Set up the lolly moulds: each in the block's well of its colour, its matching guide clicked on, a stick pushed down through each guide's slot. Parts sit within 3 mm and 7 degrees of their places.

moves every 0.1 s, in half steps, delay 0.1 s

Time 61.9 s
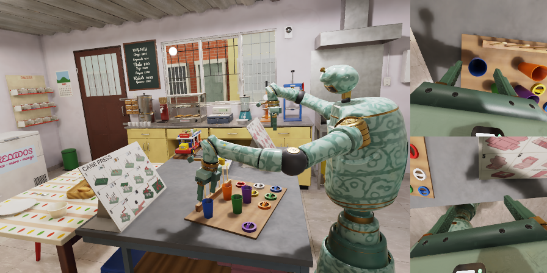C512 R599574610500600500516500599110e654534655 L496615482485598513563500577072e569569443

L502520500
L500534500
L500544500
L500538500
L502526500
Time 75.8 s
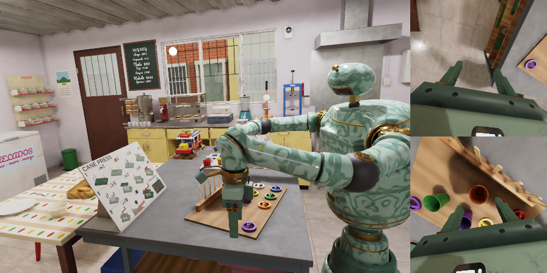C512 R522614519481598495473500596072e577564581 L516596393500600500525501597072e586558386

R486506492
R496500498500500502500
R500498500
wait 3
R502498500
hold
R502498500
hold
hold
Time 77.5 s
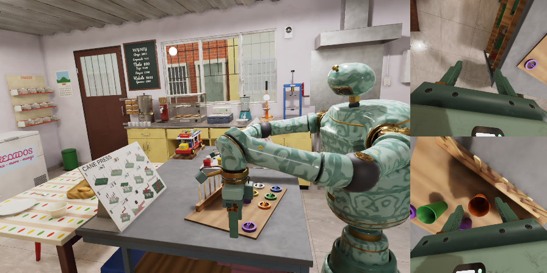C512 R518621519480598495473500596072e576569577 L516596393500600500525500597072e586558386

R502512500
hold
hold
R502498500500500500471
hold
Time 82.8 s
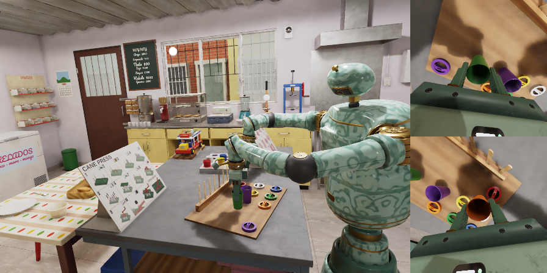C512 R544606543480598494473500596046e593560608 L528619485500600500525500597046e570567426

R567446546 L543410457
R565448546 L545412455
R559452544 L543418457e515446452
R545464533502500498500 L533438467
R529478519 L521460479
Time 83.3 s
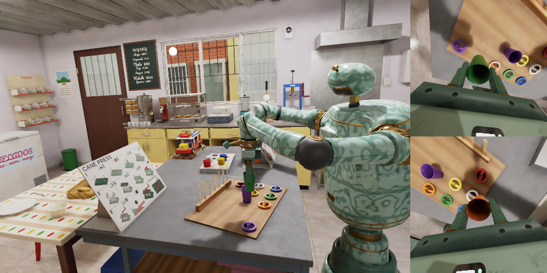C512 R561592556479598494473500596046e608552621 L540595474499600500524500597046e573552411

R512490508 L510480490
hold
hold
hold
hold
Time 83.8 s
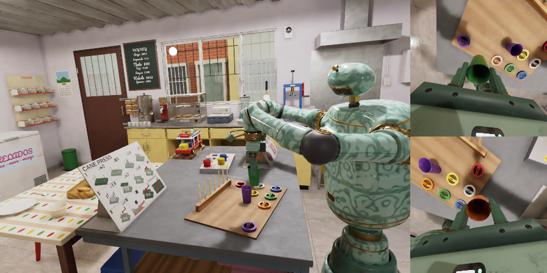C512 R564590559480598495473500596046e612551622 L543590471500600500524500597046e574548408

B499499500
B498497501
B497495501
B496492501
B495490502
B494488503
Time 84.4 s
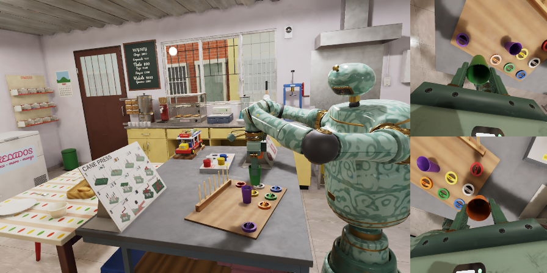C512 R565590560480598495473500596046e613551624 L544590473500600500524500597046e576548410

B493486503
B491484503
B490482503
L502498500 B489480504
B488478505
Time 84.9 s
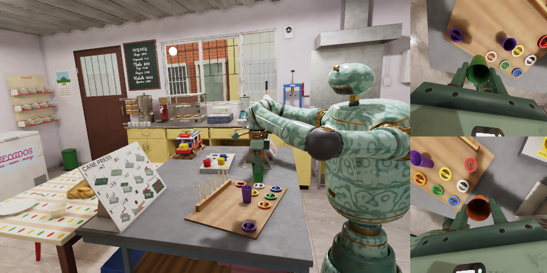C512 R569590567480598494472500596046e616551632 L549590480500600500523500597046e581548417

B487475505
B486473505
B485472506
B485471506
R502498500 B484469506
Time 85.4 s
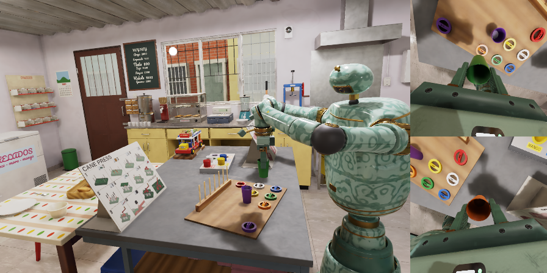C512 R575590579480598494470500595046e621551645 L557590491500600500521500598046e591548429

B482467506
B481465507
B481464507
B480463508
B480461508
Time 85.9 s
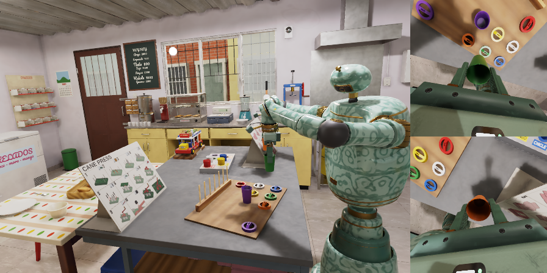C512 R584589596480598493467500594046e627551662 L567589507500600500519500598046e603548446

B479459508
B478459508
B477458508
B477457509
B477456509
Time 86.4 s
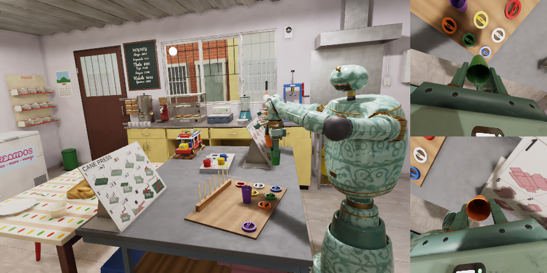C512 R593589615481598493464500593046e634551683 L579590526500600500515500599046e617548466

B476455509
B476454509
B476453509
B475453509
B475453510
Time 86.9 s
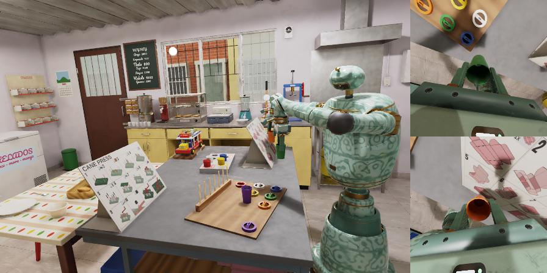C512 R603589637481598492461500592046e641551707 L592590548500600500512500599046e631548489

B475453510
B475453509
B475452509
B475452510
B475452510
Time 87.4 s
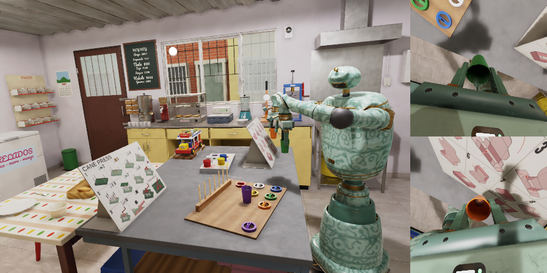C512 R612589661481598492458500591046e648551732 L604590571500600500508500600046e646548514

B474452509
B475453509
B476454509
B476454509
B476455509
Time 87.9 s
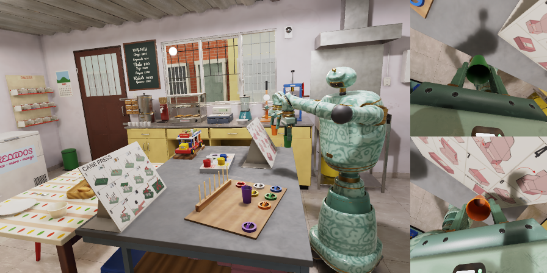C512 R620589685482598491454500589046e654551757 L616590595500600500505500600046e660548540

B476455509
B477456509
B477457509
B478458508
B478459508
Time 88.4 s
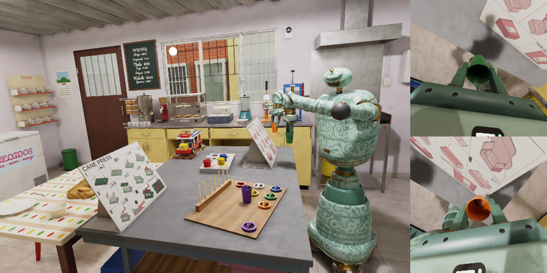C512 R627590708482598490451500587046e658551781 L626590618500600500501500600046e672548564

B479461508
B480462508
B481463507
B481465507
B482466507
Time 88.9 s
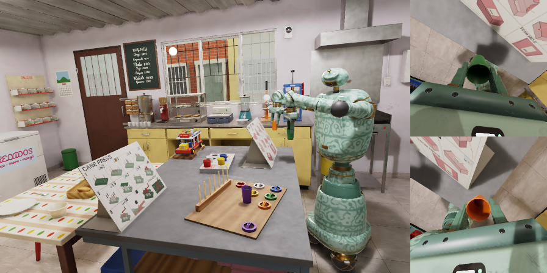C512 R632589728482598490449500586046e662551802 L634590638500600500498500600046e681548585

B483468507
B484469506
B484471506
B485473505
B486475505
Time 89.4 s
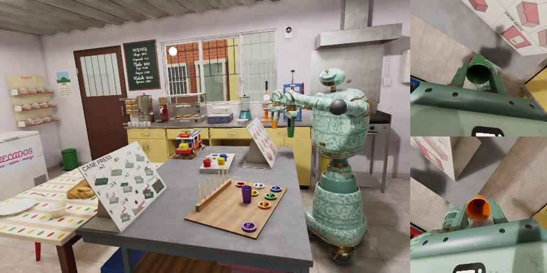C512 R636590745483598489447500584046e664551819 L641590655500600500496500600046e689548603

B488477505
B489479504
B490480504
B491482504
B492485503
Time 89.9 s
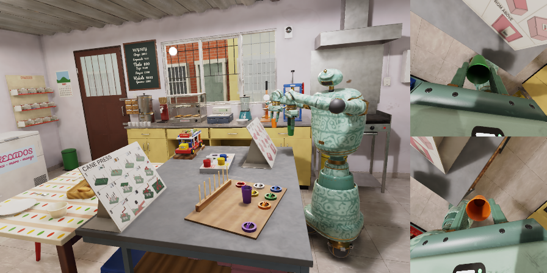C512 R639590756483598489445500584046e665551832 L645590667500600500494500600046e694548616

B493487502
B494489502
B495491502
B496494501
B498496501
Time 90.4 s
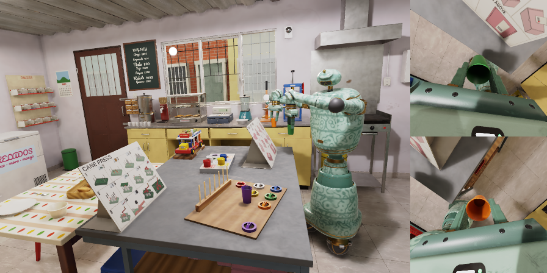C512 R640590763483598489444500583046e666551838 L647590673500600500493500600046e697548623

B499498501
hold
hold
hold
B500499502
B500495506
